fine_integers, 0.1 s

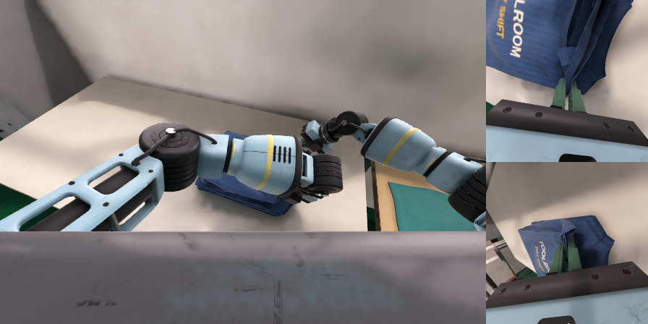R 567 -194 910, 26 58 -77, -26 -73 -63, 6. L 377 -116 910, 29 27 -92, -27 -89 -35, 7. Base. Head 0 52. Camera 91 0 1432, 62 0 -79, 0 -100 0
56695,-19415,91047,-24269,4420,-2147,645,37719,-11606,90993,-27562,4660,-3556,729,0,0,0,-4,9076

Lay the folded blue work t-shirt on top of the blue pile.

56479,-20047,90117,-23892,4345,-2262,571,37506,-12103,90190,-27523,4759,-3696,534,8,15,0,-12,9078
